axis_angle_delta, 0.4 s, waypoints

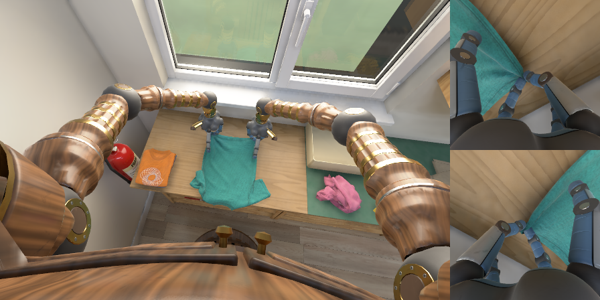R 727 -74 898, -1 0 -100, -1 100 0, 0, tips 0 -11 180, 116 0 177, 1 9 179, -129 0 171. L 726 185 897, 0 0 -100, -1 100 0, 0, tips 0 9 180, 116 0 177, 0 -10 179, -116 0 176. Base. Camera 104 11 1894, 46 7 -88, 15 -99 0

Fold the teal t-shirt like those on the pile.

right position: 1.7 -0.1 -2.1; rotation: 0.08 -0.63 -0.77 0.6; gripper: 0.0; thumb: 0.0 3.0 -2.1; index: 0.0 0.0 0.0; middle: -0.1 -3.8 -3.0; ring: 0.0 0.0 -0.1
left position: 1.9 0.1 -2.0; rotation: 0.01 -0.27 -0.96 0.4; thumb: 0.0 -3.0 -2.1; index: 0.0 0.0 0.0; middle: 0.0 3.9 -3.1; ring: 0.0 0.0 0.0
base: 0.0 0.0 0.0
